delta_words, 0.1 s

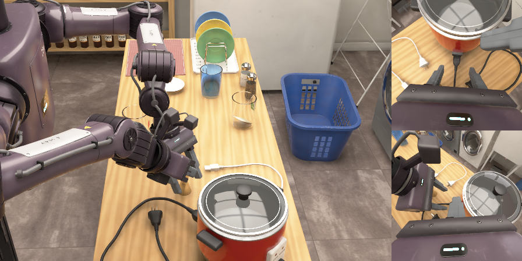R -6 712 840, 52 70 49, 76 -12 -64, 0. L -13 789 896, 36 88 -32, -66 0 -75, 62. Camera 1771, 1 58 81, 100 -1 0

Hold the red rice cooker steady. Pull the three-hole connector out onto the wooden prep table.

R down 2 away 2 tipnear 1 cw 1 L right 2 down 11 near 1 tipaway 1 cw 1 tipleft 1
